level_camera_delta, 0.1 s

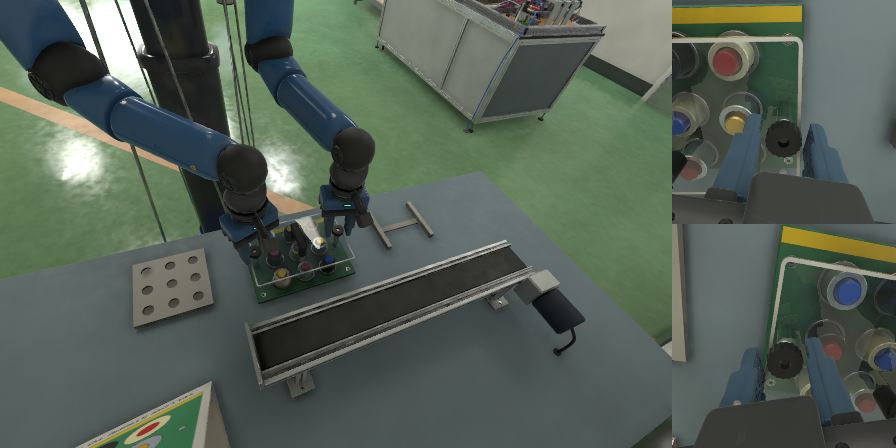R -108 541 364, -1 100 1, 73 0 68, 36. L 67 541 440, 0 100 0, 98 0 20, 36. Base. Camera 614, 9 76 64, 99 -12 0

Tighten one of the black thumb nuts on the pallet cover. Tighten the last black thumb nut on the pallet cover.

R500500500500486500500 L500499500500486499500 B500500500
